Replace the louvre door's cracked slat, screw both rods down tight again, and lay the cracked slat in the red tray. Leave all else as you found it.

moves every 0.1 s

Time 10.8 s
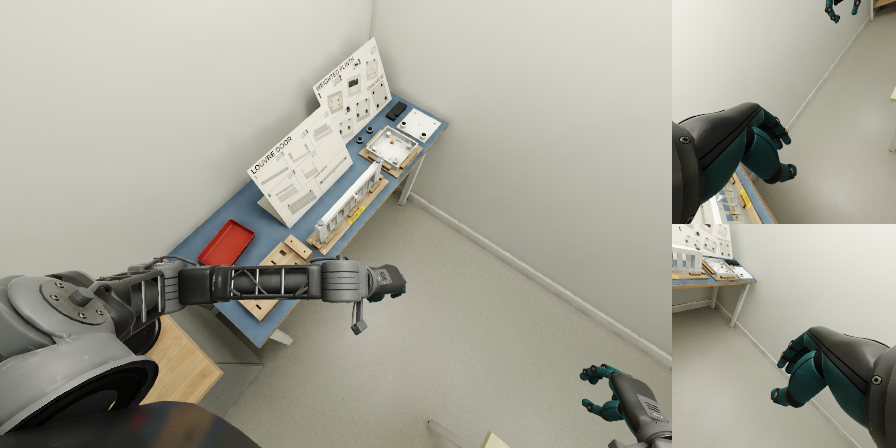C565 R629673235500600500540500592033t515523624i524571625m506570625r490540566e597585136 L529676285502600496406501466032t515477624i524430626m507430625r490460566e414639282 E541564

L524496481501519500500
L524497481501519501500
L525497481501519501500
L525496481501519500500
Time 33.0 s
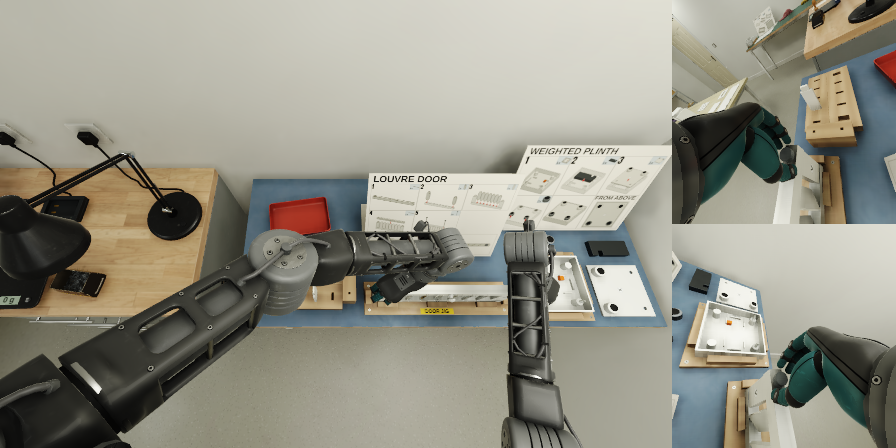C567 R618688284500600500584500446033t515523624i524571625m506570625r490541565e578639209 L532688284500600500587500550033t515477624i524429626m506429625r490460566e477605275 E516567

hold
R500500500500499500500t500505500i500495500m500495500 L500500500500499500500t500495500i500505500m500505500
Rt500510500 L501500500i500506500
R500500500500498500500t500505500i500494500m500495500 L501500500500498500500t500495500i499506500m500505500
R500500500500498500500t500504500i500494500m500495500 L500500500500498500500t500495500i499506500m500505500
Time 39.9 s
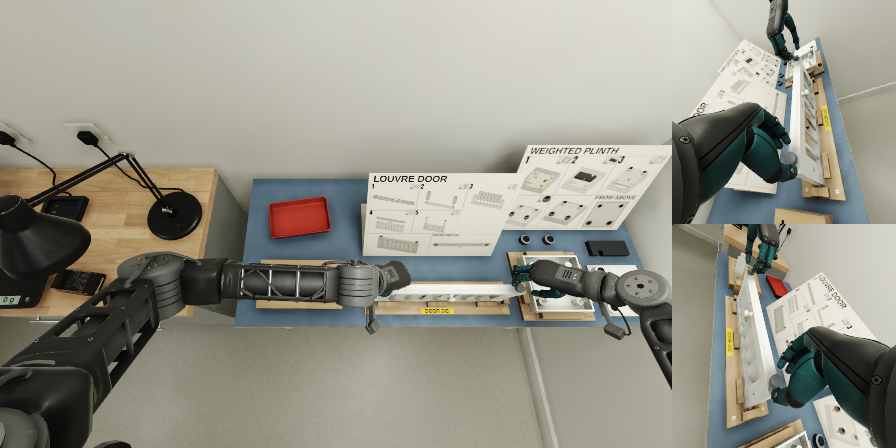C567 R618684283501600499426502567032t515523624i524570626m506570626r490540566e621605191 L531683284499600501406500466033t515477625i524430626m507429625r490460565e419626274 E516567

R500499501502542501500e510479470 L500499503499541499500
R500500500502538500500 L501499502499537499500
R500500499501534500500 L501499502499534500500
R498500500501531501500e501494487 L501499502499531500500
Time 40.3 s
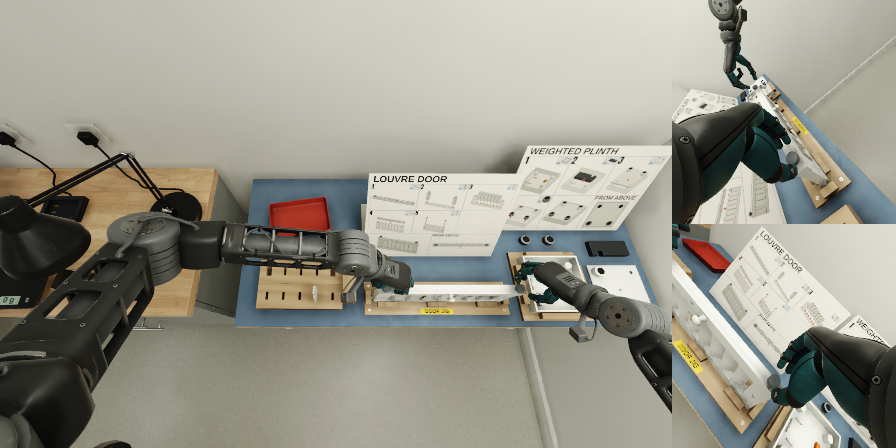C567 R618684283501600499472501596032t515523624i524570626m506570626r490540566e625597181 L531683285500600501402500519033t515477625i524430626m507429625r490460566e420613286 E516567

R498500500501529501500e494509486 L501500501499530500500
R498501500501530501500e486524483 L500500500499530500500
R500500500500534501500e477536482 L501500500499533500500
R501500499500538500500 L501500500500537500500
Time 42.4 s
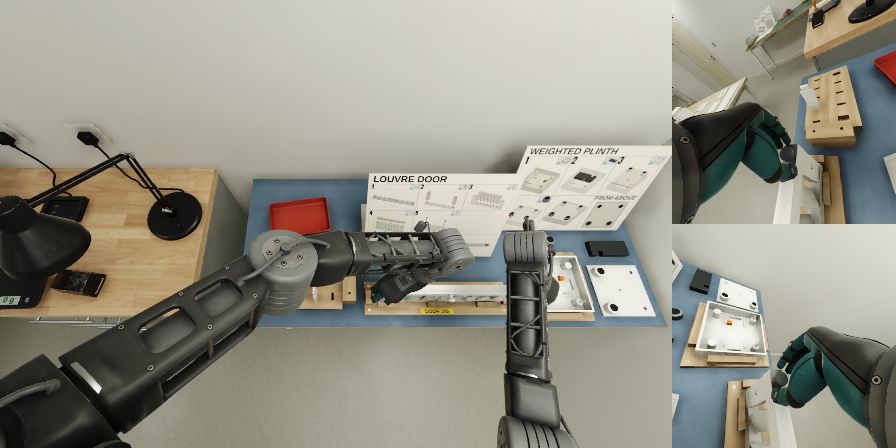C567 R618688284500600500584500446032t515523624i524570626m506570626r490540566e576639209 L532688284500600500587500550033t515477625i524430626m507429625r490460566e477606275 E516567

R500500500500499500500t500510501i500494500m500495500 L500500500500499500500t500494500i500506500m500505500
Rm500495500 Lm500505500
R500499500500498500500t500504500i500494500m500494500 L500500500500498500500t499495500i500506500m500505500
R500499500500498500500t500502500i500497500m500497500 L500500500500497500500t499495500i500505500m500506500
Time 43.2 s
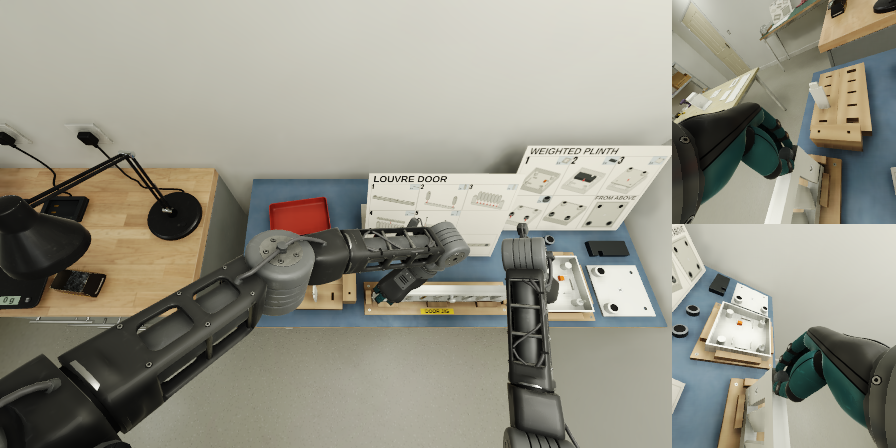C567 R618688284500600500593500462014t516533624i524562625m506562624r490540563e578640205 L532688284500600499576500565015t514468624i524439625m506438625r490460564e476606275 E516567

R501499499500474500500t501518494i498490497m500493498r500500497 L500500501500474500500t502486496i499507498m500506498r500500497
R501499499500473500500t501519494e518496472 L499499501501473500500t503482494i499509497m500508496r500500497
R501499500500473500500r500500497 L499500500500473500500t504481493i498510496m500509496
R501500500500473500500t501518494i499491497r500501497 L500500500500473500500i498510497r500500497
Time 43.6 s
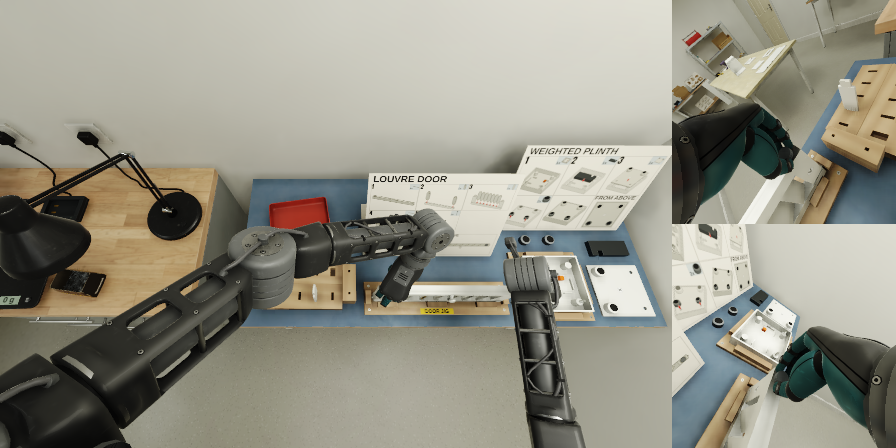C567 R617689284500600499600500501014t516533624i523561625m506561625r490540560e585638194 L532689284500600500545500589013t514468624i524440625m506438625r490460561e470609278 E516567

R501500500501473500500t500515495i499493498m500495498 L500499501500473500500t504482494i498509497r500499497
R501500499501473500500t500513496i499495498m500496498r500501498 L499499500500473500500
R501500499500473500500t500511497m500497499r500501498 L499500500500472500500e472507509
R502500500500473500500t500510497i499496499m500498499 L500500501500473500500m500508497r500499498
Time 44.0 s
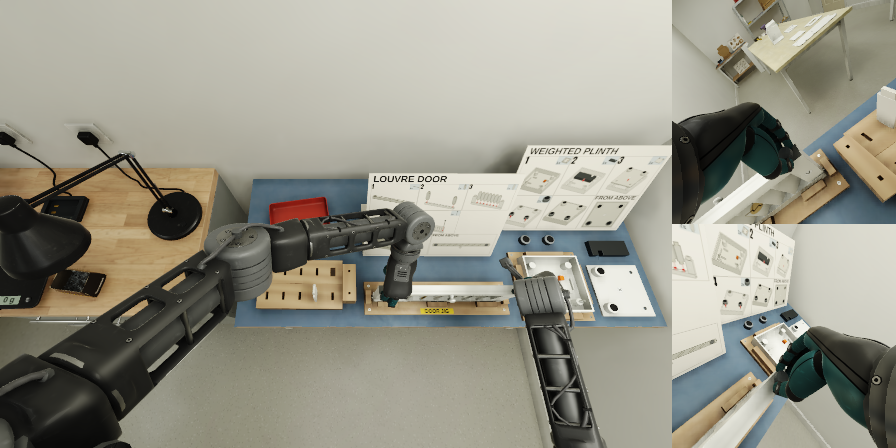C567 R617689284500600500592500540014t516532625i523562625m506561625r490542557e592634183 L531689285500600500506500600014t514468624i524440625m506438625r490459558e459613281 E516567

R502500500501473500500t499509497r500501499e524482480 L500499501500473500500t504484495i498508497
R502499499501473500500t499510497i500495499r500501499 L500499499500473500500
R502500499500473500500 L500499500500473500500m499507497r500499499
R502500501500473500500t499512497i499494498m500497499 L500500500500473499500t503485495
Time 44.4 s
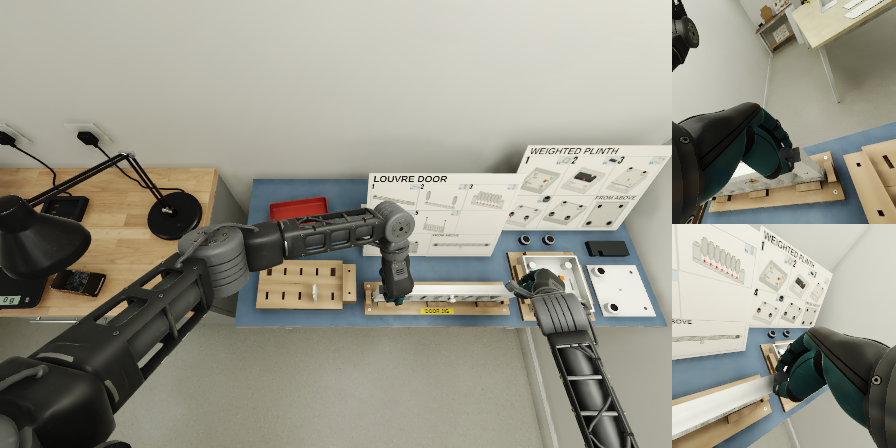C567 R617689284500600500569500573015t516532624i524562625m506562625r490543556e602626176 L531688285499600500467500594014t515468624i523439625m506438625r490457556e448617282 E516567

R502499500500473500500 L500499500500473499500
R502499500500473500500 L500499499500473500500
R501500500500473500500 L500499500500473500500t503483494i499509497m500507497e473506498
R501500501500473500500t499510497 L500499501500473499500
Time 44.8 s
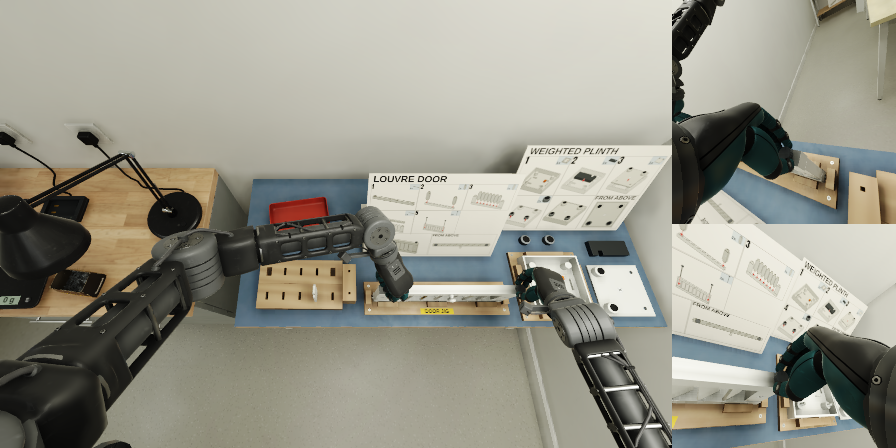C567 R617689283500600499535500594014t515533625i524562625m506562625r490543556e612616174 L531688285500600500432500574014t514468624i523439625m506439625r490457556e436620281 E516567

R501500501500473500500t499509497i499495498m500497499 L500500500500473499500
R501500500501473501500 L500500500500473500500
R501500500501473501500t500508498i500496499m500498499 L501499500500474500500
R502500500500473500500t500511497i499495499m500496499 L501499500501474500500
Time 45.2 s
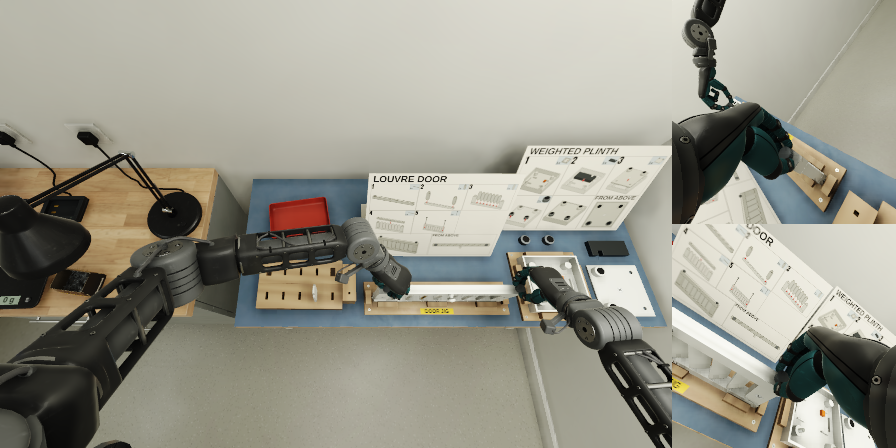C567 R617689283500600500495500600015t515532624i524562625m506562625r490543556e620604177 L531688285500600500409500542014t515468624i524440625m506439625r490457556e426623279 E516567

R502500501500474500500t501514496i499493498m500495498 L500499500500473500500
R501500501500474500500m500494498 L500499500500473500500
R501500500500473500500t500513496i499492498 L500500500500473500500
R501500500500473500500t500512496 L501500499500473500500
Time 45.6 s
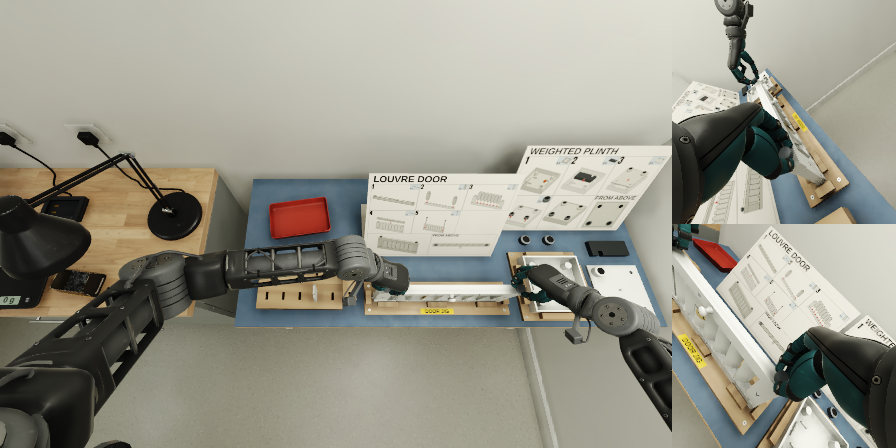C567 R618689283500600500457500590014t515533624i524562625m506562625r490543556e622602182 L531688285500600500400500503014t515468624i524440625m506439625r490457556e420627274 E516567

R500500501500473500500t499511497i499493498m500495498 L501499499500473500500
R500500501500473500500 L501499500501473500500
R500500501499473500500t500510497i499494498m500496498 L501500500501473500500
R500500501499473500500t500509498i499495499 L501500500500473500500
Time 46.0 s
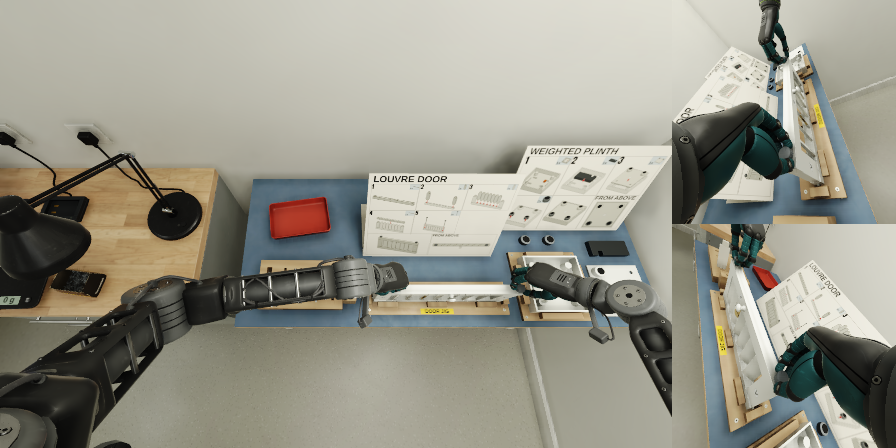C567 R618689283500600500425500566014t515532624i524561625m506562625r490543556e620607189 L532688285500600500407500463014t515468624i524440625m506439625r490457556e419634264 E516567

R500500501500473500500i499496499m500497499 L501499500500474500500
R499500501500473500500t500508498 L501499500500474500500e510513477
R499500500499473499500 L501500499500473501500
R499500501499473499500t500506498i499497499m500498499r500500501 L501500500500473501500
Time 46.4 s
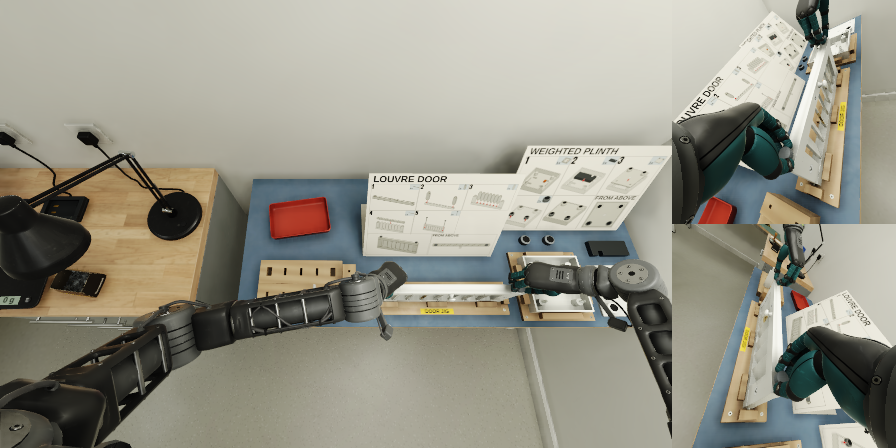C567 R618689284500600500405500531015t515532625i524561626m506562625r490543556e617610199 L532688285500600500429500430014t515468624i524440625m506439625r490457556e423640253 E516567

R499500500500473500500t500505498i499498499r500500502 L501500499501473501500
R499500500500473500500t500505499m500499500r500499503 L501500499501473501500
R499500500499473499500t501508498i500497499m500498499 L501500499500473500500
R499500501499473499500t501512497i499495499m500497499 L501500500500473500500e523504483
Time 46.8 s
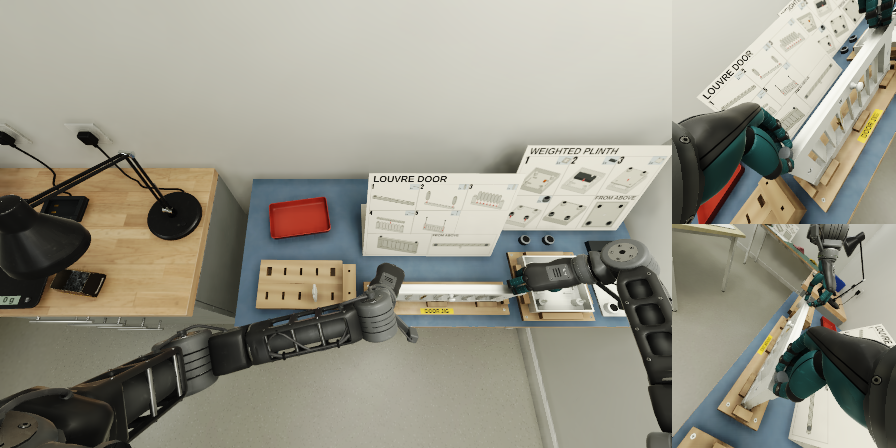C567 R618689284500600500400500492015t515531625i524561625m506562625r490542559e614610211 L532688285501600500462500408014t515468624i524440625m506439625r490457556e431644242 E516567

R499500501499473500500t501515496i499494498m500495498r500501499 L501500500500474501500
R499500500499473500500t501514496r500501498 L501500499500474501500t502482494i498510497m500508497
R499500500500473499500t501513496m500496498 L501500499500473501500e527500489
R499500500500473499500t500511497i499496499m499497499r500500498 L501500499500473501500e525497501
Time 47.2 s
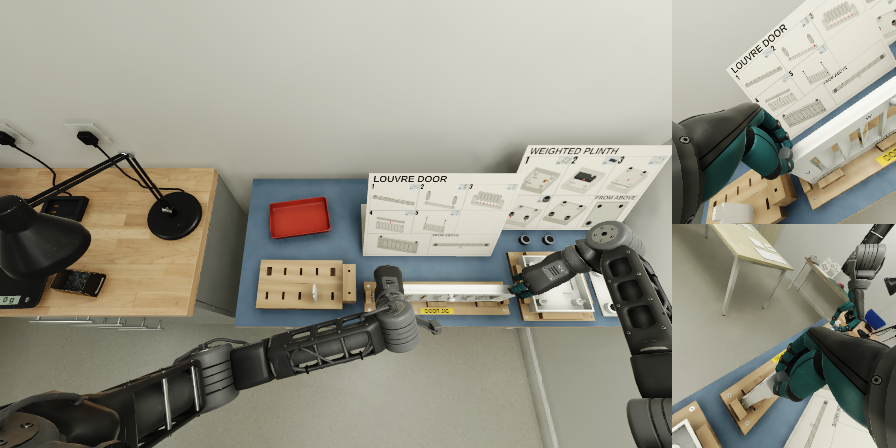C567 R618688284500600500411500453014t515532625i524561625m507561625r490543557e610609221 L532688285500600500501500400013t514468624i524440625m506439625r490457556e441644237 E516567

R499500501500473499500 L501500500500473501500e523494510
R499500501500473499500 L500500500500473501500t503483495i498509497m500507497e523492514
R499500499499474499500t500510497m500497499 L500500499499474501500e523491514
R500500499499475500500m500498499r500501500 L499500499499475500500t503485495i499508497e521491512
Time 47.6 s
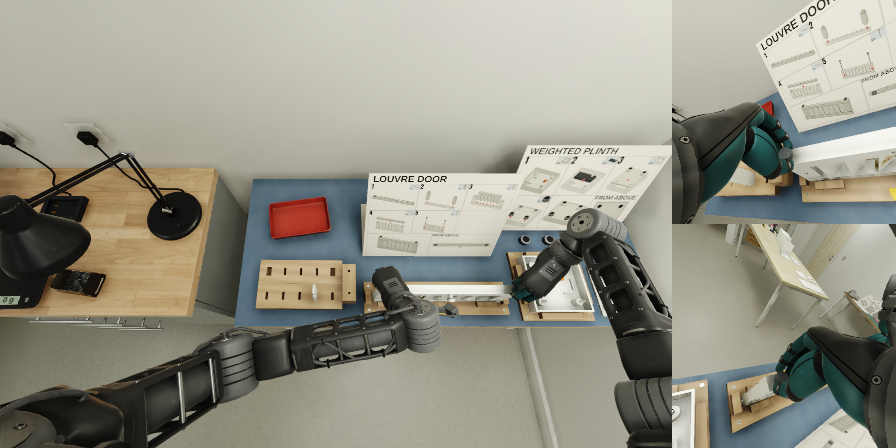C567 R618688283500600500436500423015t515532625i523562625m506561625r490543556e607608228 L532688285500600500539500408014t514468624i523440625m506439625r490457556e450641241 E516567

R500500500500484500500t500509497 L499500500499484500500t503485496m500506498
Lt503486496
Li498507498
Rt500512497i499494498m500496499 Lt503486496m500505498
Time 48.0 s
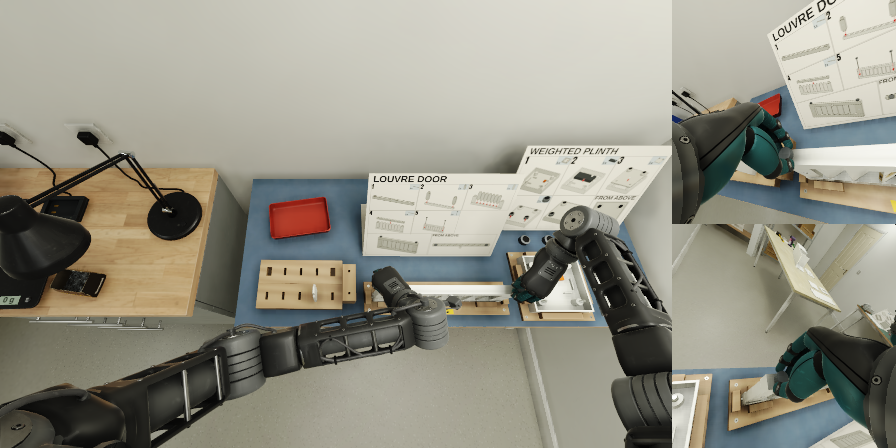C567 R618689284500600500444500417015t515532624i523562625m506562625r490544556e607607229 L531688285500600500548500412014t514468624i524440625m506439625r490457556e454640243 E516567

Rt500510498i500495499m500497499 Lt502490497i499505498m500504498
Rt500503499i500498499m500499499 Lt500497499i500502499m500501499e499499505
R500498500500505500500t500499500i500501500m500501500 L500498500500505500500t500501500i501499500m500499500e494499512
R500490500500524500500t500496500i499504500m500503500 L500490501500524500500t500503500i500497500m500497500
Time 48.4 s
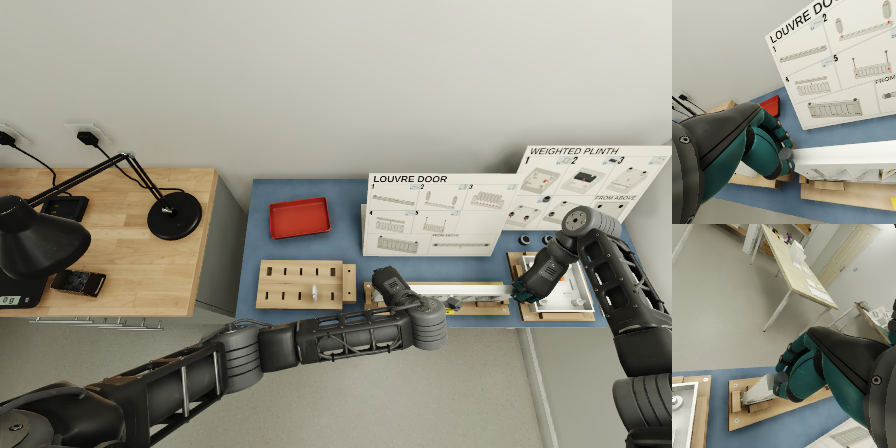C567 R618688284500600500438500422017t515530625i524562625m506562625r490544556e607607229 L532687285500600500541500409017t515470624i524439625m506438625r490457556e453640245 E516567

R500483500500545500500t500495500i499506500m500505500 L500483501500545500500t500505500i500495500m500495500
R500487499500555500500t500492499i500508500m500508500r500498504e520501461 L500486500500555500500t500508500i500491500m500492500r500502504
R500495499500557501500t500494500r500497506e519502454 L500495499500557500500t500506500i500493500r500501505
R500499500501558501500t500497500i501503500r500497507e517502448 L500500500500558500500t500503500r500501505e452482538
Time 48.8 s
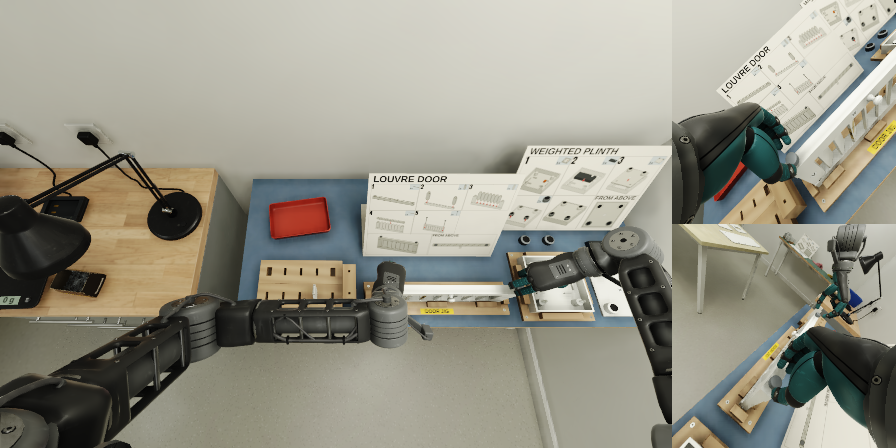C567 R618684283501600500402501479031t515524624i523570625m506570625r490541559e614608214 L532683285500600501473500404031t514477624i524431625m507430625r490458559e433638257 E516567

R501500500501559501500m501501500r500499506 L499500500499558500500m500499500r500501506
R501500500501559501500r500500504 L499499500499558499500r500501505
R501500500501557501500 L500500500499556499500r500501504e477465543
R500499500501549501500r500500501e512482458 L501499501499549499500
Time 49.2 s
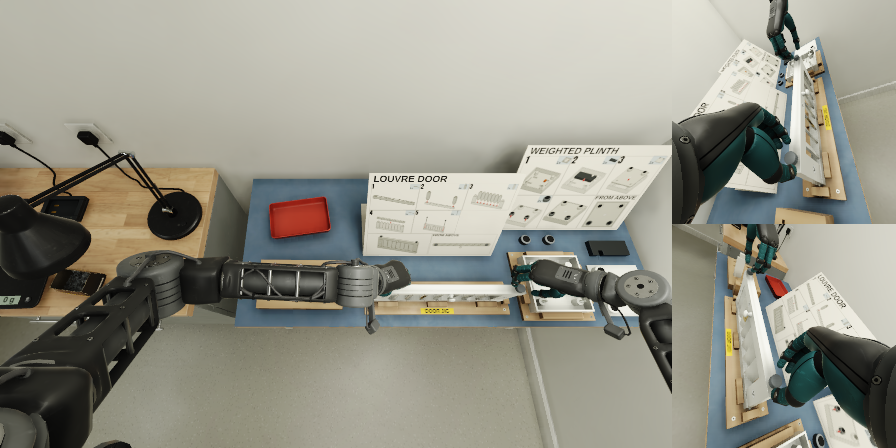C567 R618684283500600499426501568033t515523624i524571625m507571625r490540565e620606191 L531683284499600501406500466033t514477624i524430625m507429625r490460565e419626274 E516567

R500499500502542501500r500500501 L501499503499541499500
R500500500501538500500 L501499502498537499500
R499500499501534500500 L500500501498534500500
R499499500501531500500e499498484 L501499502499532500500
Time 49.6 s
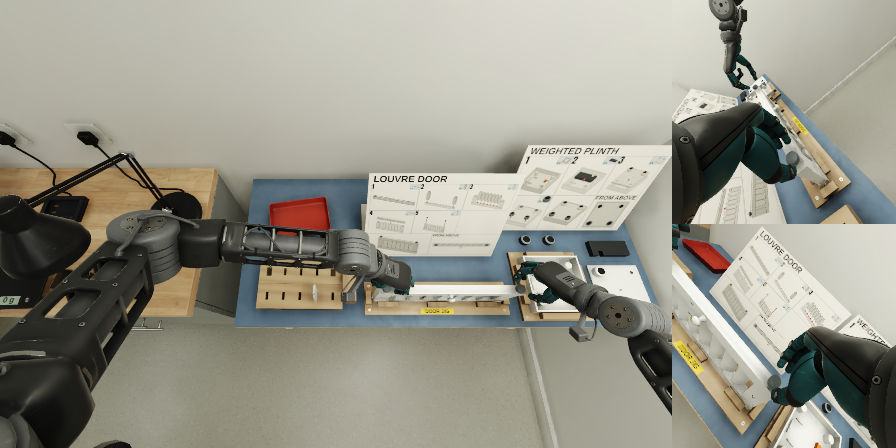C567 R618683283501600499472501596033t515523625i524571625m507571625r490540566e624598181 L531683285500600501402500519033t514477624i524430625m507429625r490460566e421613287 E516567

R499500500501530501500e490515482 L501500501499531500500
R498502499501532501500e482528482 L500500500500531500500
R500500500500535500500 L500500500500534500500
R501500499500538500500e471539489 L501500500499538500500
